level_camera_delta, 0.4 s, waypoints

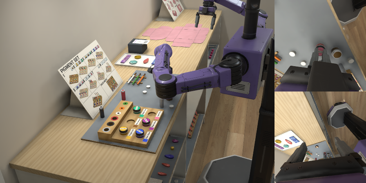R 390 648 1947, -21 92 -33, 84 0 -54, 94. L 96 833 1504, 0 100 0, 41 0 -91, 16. Base. Camera 885, -3 49 87, 100 6 0

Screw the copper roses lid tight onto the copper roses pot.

R499501501500500500500 L500514499500628499500 B500500500
